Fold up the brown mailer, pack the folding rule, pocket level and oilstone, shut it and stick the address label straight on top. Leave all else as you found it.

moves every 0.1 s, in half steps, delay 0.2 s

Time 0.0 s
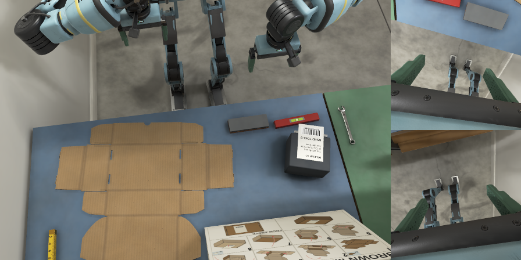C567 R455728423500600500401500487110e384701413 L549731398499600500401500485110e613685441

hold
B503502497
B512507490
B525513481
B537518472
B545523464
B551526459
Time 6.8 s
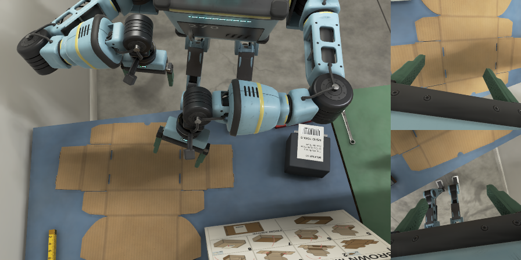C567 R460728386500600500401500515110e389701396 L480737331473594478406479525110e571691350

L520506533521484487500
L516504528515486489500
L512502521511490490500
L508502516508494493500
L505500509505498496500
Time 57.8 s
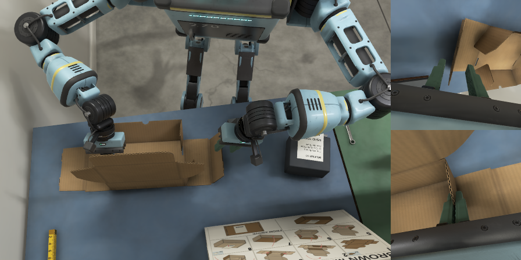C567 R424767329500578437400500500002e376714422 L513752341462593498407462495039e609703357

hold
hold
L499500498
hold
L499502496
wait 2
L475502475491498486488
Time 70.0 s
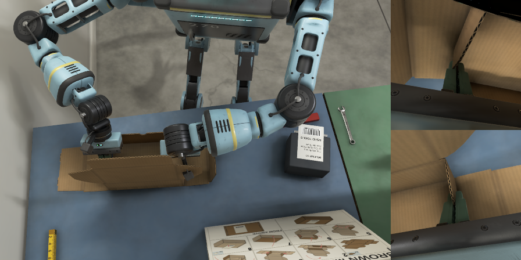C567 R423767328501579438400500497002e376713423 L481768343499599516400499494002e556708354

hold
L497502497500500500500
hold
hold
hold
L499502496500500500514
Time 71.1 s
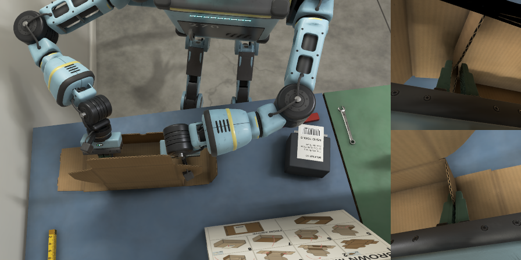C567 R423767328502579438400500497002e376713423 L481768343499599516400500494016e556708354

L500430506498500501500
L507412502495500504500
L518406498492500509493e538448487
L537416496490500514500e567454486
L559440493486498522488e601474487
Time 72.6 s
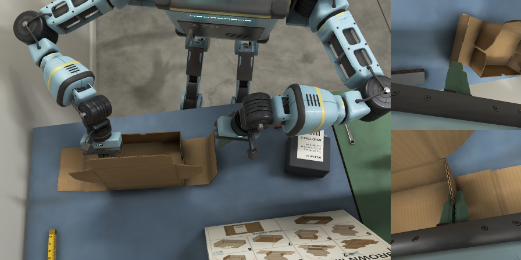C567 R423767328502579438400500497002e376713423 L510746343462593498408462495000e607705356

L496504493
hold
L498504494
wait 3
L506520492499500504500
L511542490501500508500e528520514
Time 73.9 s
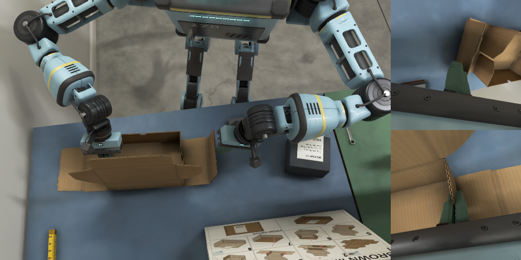C567 R423767328502579438400500497002e376713423 L511759341456590498410456495000e610713359

L478542497
L482518496501500502500
L480498496
L477484495e489488491
L477474495
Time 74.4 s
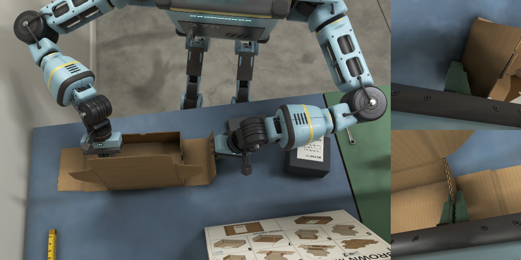C567 R423767328501579438400500497002e376713423 L505773341451587497413451495000e607722360

L473468496
L470464498499500503510
L463460498499500503507
L459460497501500502509
L451462498
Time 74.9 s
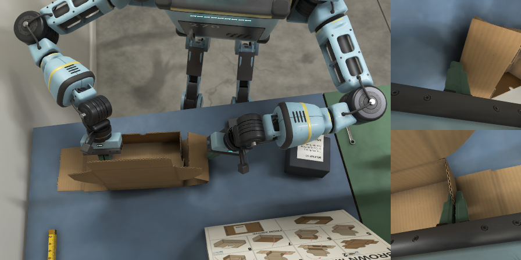C567 R423766328501579439400499498003e376713422 L502766341451587497413451496000e604718358

L446464497502500499524
L439474495
L437486494500500500527e440486486
L435500495501500496500e430484488
L439512493500500487511
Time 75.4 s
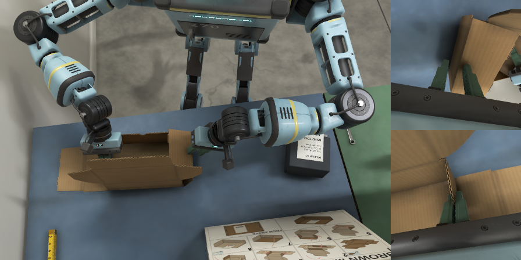C567 R422767328501578438400499497002e376713423 L489755340451587497413450495028e592714353

L454522495501500478500
L473526494501500472500
L486530496500500470500
L492532496501500472492
L499532496502500470500
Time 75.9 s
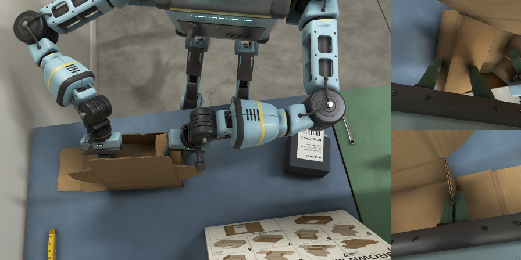C567 R422767328501578438400499497002e376713423 L477757340461592498408461495053e573710351

L501530496501500472500
L497522497501500483500
hold
hold
L497506497
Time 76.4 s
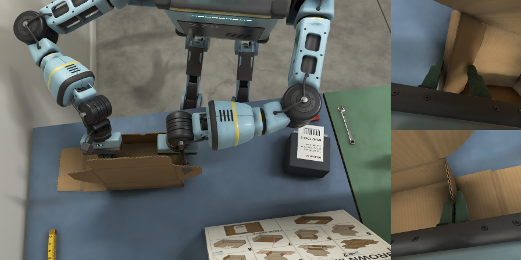C567 R422767328501578438400499497002e376713423 L476764340488599500401488495046e559707353

hold
hold
R501528502 L503512497500500487490
R501522502 L509518497498498475490
R501516502 L510516492483498482475
R501510502 L509514489468500492490e501482497
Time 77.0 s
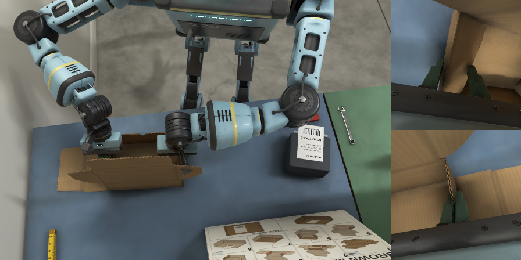C567 R422767328501578438400499497002e376713423 L477765340492600499400492495043e557707353

R501506504 L511510483458500495490
R503504501 L510510480454500496490
L512508479456500494483
L511514482459500493500
L506518485474498492500
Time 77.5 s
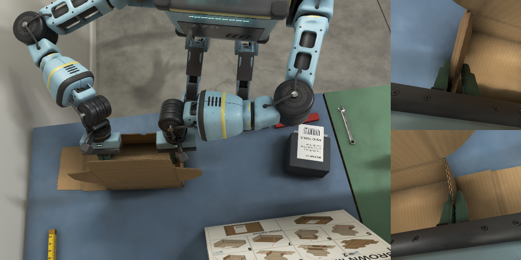C567 R422766328501580439400500498003e376713422 L480767337502596471400501495020e555702353

L505524490
L504534492
L504544494499498496495
L503546495e489516506
L501548497
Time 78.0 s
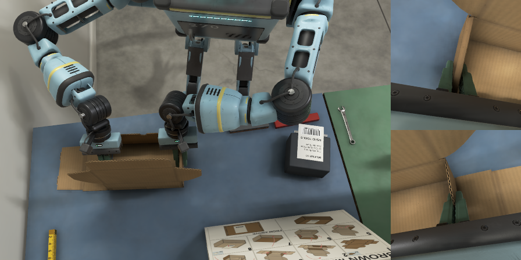C567 R422766328501580440400500498003e376713422 L481768335504588454400503496012e554702353

L501546497
L501550497
L501546496498496494505
hold
L503542495496498493500
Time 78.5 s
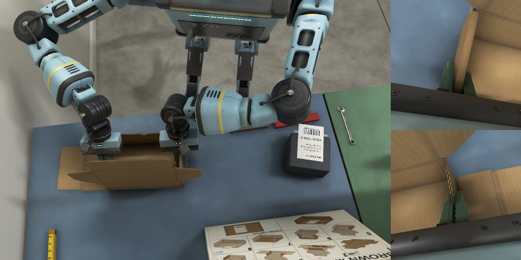C567 R422766328501580440400500498002e376713422 L481771335503589454400502496011e554703354

hold
hold
hold
R502504499499498498510
hold
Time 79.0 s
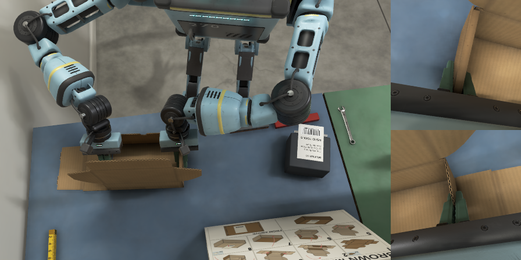C567 R422766328501580440400499498002e376713422 L481771335503589455400502496010e554703354

hold
R497504499502500499500
R497500497 L500534494494498496490
R498492494 L498524494494498502500
R497468491 L498514494495498504500
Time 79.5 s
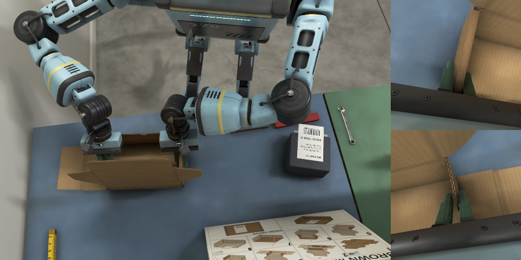C567 R423766329502580440400500497013e376713422 L481771335503589455400502496010e554703354

R497436491 L498510494
R498416494 L498504494
R499412498 L501498496
R502434506508502499509 L513496495
R505476521520504497500 L534498495498504501500
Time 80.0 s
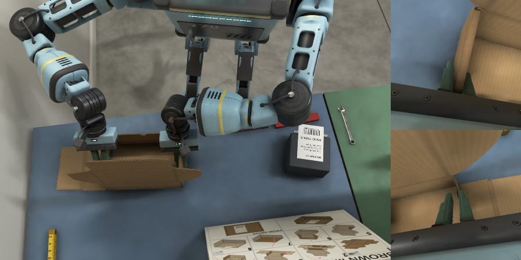C567 R423751327502580440400500498012e375709422 L481771335502589455400500495009e554703353

R508506531530506496517 L551500493500508500500e554488486
R512514534534508495500e509490476 L556500496500510500500e557486487
R510514537534508495509 L556500496500510500500e560490490
R510512537534508495500 L553500495499508498500e557492493
R510512537534508495510 L553502495500508500500e558492495
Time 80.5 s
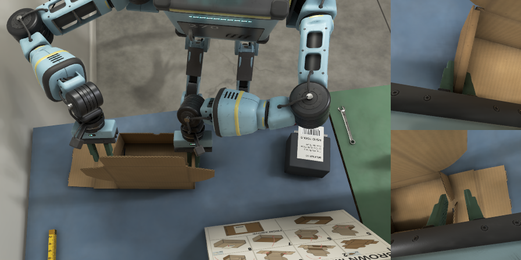C567 R424747333502590457400504502032e376705417 L490771333499588453400500500009e565701351

R510512535534508495500 L555502494500508500500e556492498
R510512537534506495509 L555500494500508500500e561492500
R510510537534506495500 L553500495500510500500e560494503
R497524528527506497511 L541506497e546498504
R476548517 L518518498500502500500e520506502
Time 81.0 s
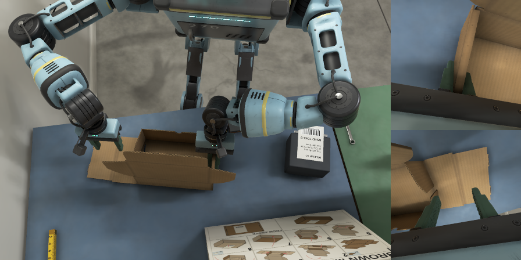C567 R428750344506599490401507512060e379704412 L507771332495588453400500510009e581699350

R469550508 L504522499
R482526502
R496506499500500500500
hold
hold
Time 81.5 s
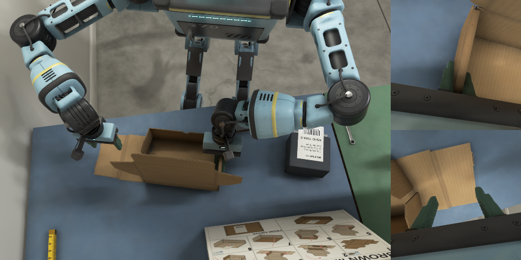C567 R423758348507600499401507515071e379706413 L510771331495590456401500512009e587698351

R487536500
R477568501
R482552502
R494516500
hold
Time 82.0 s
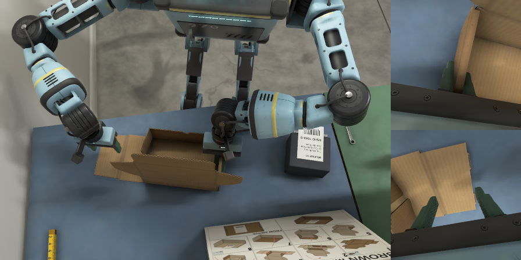C567 R420767348506600499401507514071e378709415 L510772331495590456401500512009e587698351

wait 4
R499498498
hold
R499500498
hold
hold
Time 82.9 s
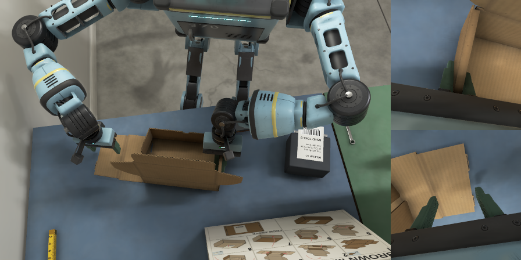C567 R420767348506600499401507515071e378710415 L510771331494590456401500512009e587698351

R499524492
R500544487
R503534490
R509510495499498498500
R511502496
R511502496
